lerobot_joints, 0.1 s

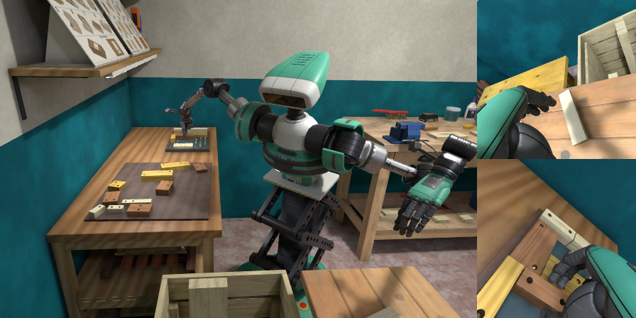R joints 31 121 -110 62 138 -32 65, -83 -862 48, 0 -1 -100, -69 -72 0, 34, tips 15 22 125, 24 71 125, 7 72 125, -10 41 61, -21 40 55. L joints 138 128 -86 120 103 -94 -21, 294 494 200, 1 0 -100, -95 31 -2, 96, tips 15 12 123, 21 -106 124, 4 -106 125, -13 -107 122, -28 -104 102. Torso joints 170. Base. Camera 1123 578 649, -71 -59 -38, -64 76 3
{"right_j1.pos": 30.9, "right_j2.pos": 120.6, "right_j3.pos": -109.6, "right_j4.pos": 61.6, "right_j5.pos": 138.1, "right_j6.pos": -31.7, "right_j7.pos": 65.1, "right_grip.pos": 36, "right_thumb_x.pos": 14.8, "right_thumb_y.pos": 22.2, "right_thumb_z.pos": 124.5, "right_index_x.pos": 23.9, "right_index_y.pos": 71.2, "right_index_z.pos": 125.3, "right_middle_x.pos": 6.6, "right_middle_y.pos": 71.6, "right_middle_z.pos": 125.4, "right_ring_x.pos": -9.8, "right_ring_y.pos": 41.1, "right_ring_z.pos": 61.1, "right_little_x.pos": -21.4, "right_little_y.pos": 39.6, "right_little_z.pos": 55.4, "left_j1.pos": 138.5, "left_j2.pos": 127.6, "left_j3.pos": -86.4, "left_j4.pos": 120.3, "left_j5.pos": 102.6, "left_j6.pos": -93.6, "left_j7.pos": -20.9, "left_grip.pos": 100, "left_thumb_x.pos": 15.1, "left_thumb_y.pos": 12.0, "left_thumb_z.pos": 123.1, "left_index_x.pos": 21.1, "left_index_y.pos": -105.7, "left_index_z.pos": 124.2, "left_middle_x.pos": 4.0, "left_middle_y.pos": -106.2, "left_middle_z.pos": 125.3, "left_ring_x.pos": -12.5, "left_ring_y.pos": -106.9, "left_ring_z.pos": 121.5, "left_little_x.pos": -28.1, "left_little_y.pos": -104.4, "left_little_z.pos": 102.2, "t1.pos": 169.9, "forward.pos": 0.0, "left.pos": 0.0, "turn_left.pos": 0.0}

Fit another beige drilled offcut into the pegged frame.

{"right_j1.pos": 30.9, "right_j2.pos": 120.9, "right_j3.pos": -109.4, "right_j4.pos": 61.7, "right_j5.pos": 138.1, "right_j6.pos": -31.9, "right_j7.pos": 64.9, "right_grip.pos": 36, "right_thumb_x.pos": 14.9, "right_thumb_y.pos": 21.4, "right_thumb_z.pos": 124.6, "right_index_x.pos": 23.9, "right_index_y.pos": 71.0, "right_index_z.pos": 125.3, "right_middle_x.pos": 6.6, "right_middle_y.pos": 71.9, "right_middle_z.pos": 125.4, "right_ring_x.pos": -9.8, "right_ring_y.pos": 40.6, "right_ring_z.pos": 65.6, "right_little_x.pos": -20.4, "right_little_y.pos": 38.5, "right_little_z.pos": 58.1, "left_j1.pos": 138.5, "left_j2.pos": 127.6, "left_j3.pos": -86.4, "left_j4.pos": 120.3, "left_j5.pos": 102.7, "left_j6.pos": -93.6, "left_j7.pos": -20.9, "left_grip.pos": 100, "left_thumb_x.pos": 15.1, "left_thumb_y.pos": 12.0, "left_thumb_z.pos": 123.1, "left_index_x.pos": 21.1, "left_index_y.pos": -105.7, "left_index_z.pos": 124.2, "left_middle_x.pos": 4.0, "left_middle_y.pos": -106.2, "left_middle_z.pos": 125.3, "left_ring_x.pos": -12.5, "left_ring_y.pos": -106.9, "left_ring_z.pos": 121.5, "left_little_x.pos": -28.1, "left_little_y.pos": -104.4, "left_little_z.pos": 102.2, "t1.pos": 169.9, "forward.pos": 0.1, "left.pos": 0.2, "turn_left.pos": 0.0}
